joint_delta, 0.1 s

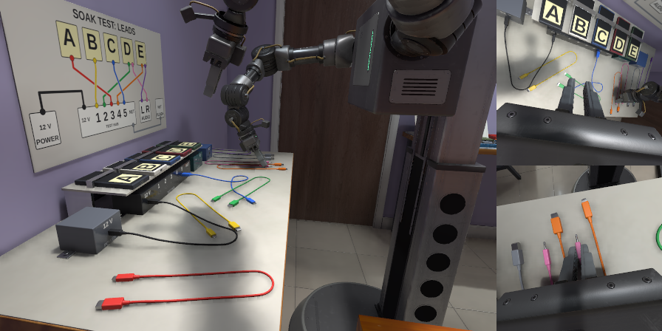R joints 88 14 -123 86 -68 28 155, 419 -176 18, -51 -4 -86, -9 100 0, 8. L joints 119 51 -103 128 -65 0 -6, 505 235 304, 39 -28 -88, 0 -95 31, 16. Torso joints 731. Base. Camera 314 873 321, 15 -95 -29, -99 -16 2

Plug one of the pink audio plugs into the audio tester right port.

R517501505516488506495492 B500500500
